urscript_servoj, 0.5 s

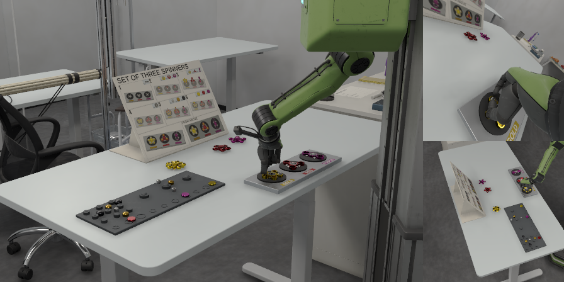R joints -32 38 84 -66 121, 151 -521 25, 0 0 -100, -25 -97 0, 6, tips 18 32 107, 19 62 108, 7 43 70, -10 41 62. Torso joints 907. Camera 283 1114 668, 2 -95 -32, -100 -2 0
servoj([-0.5667, 0.6638, 1.4667, -1.1579, 2.1133])
rq_move(240)
set_thumb([0.018, 0.032, 0.107])
set_index([0.019, 0.062, 0.108])
set_middle([0.007, 0.043, 0.070])
set_ring([-0.010, 0.041, 0.062])
set_torso([0.907])

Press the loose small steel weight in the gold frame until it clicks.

servoj([-0.5831, 0.6747, 1.4961, -1.1736, 2.1235])
rq_move(244)
set_thumb([0.018, 0.034, 0.107])
set_index([0.018, 0.059, 0.108])
set_middle([0.007, 0.043, 0.074])
set_ring([-0.010, 0.041, 0.065])
